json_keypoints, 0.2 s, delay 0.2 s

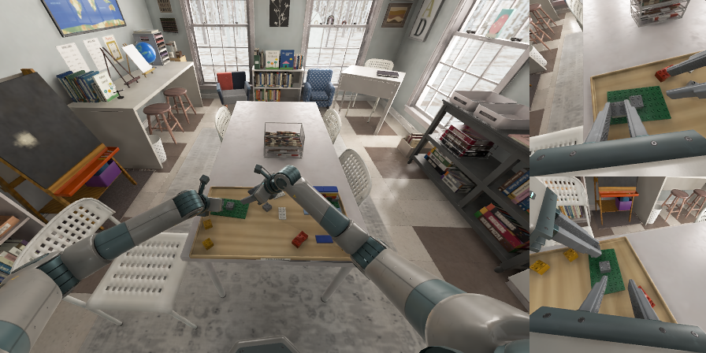R 682 19 84, 38 55 -75, 83 -56 2, 48. L 676 152 64, 63 -14 -77, -21 -98 0, 30. Base. Camera 138 -6 710, 73 -7 -68, -9 -100 0
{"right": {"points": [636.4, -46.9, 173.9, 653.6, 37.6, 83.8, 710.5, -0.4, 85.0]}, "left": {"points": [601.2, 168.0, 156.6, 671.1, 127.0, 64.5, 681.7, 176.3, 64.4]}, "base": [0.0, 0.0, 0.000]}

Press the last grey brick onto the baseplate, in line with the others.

{"right": {"points": [608.7, -103.7, 162.8, 649.5, -26.3, 73.9, 692.9, -79.2, 74.0]}, "left": {"points": [626.8, 180.6, 141.8, 696.7, 142.8, 49.6, 706.1, 182.1, 49.5]}, "base": [0.1, 0.0, 0.000]}
